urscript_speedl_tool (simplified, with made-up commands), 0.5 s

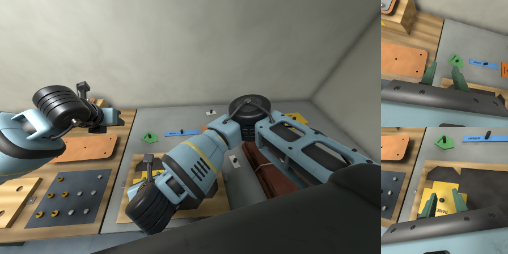R -135 463 179, -27 77 58, 91 0 41, 37. L -278 353 337, -4 82 57, 100 0 8, 38. Base. Head -14 48. Camera 543, 0 74 67, 100 0 0

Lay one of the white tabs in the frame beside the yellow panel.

right: speedl(in_tool([0.067, 0.231, 0.013, -0.61, -0.15, 0.79]), a=5)
right: rq_move(168)
left: speedl(in_tool([-0.005, 0.020, 0.000, -0.03, 0.00, 0.04]), a=5)
left: rq_move(165)
set_base([0.000, 0.000, 0.000])
set_head([0.00, 0.00])
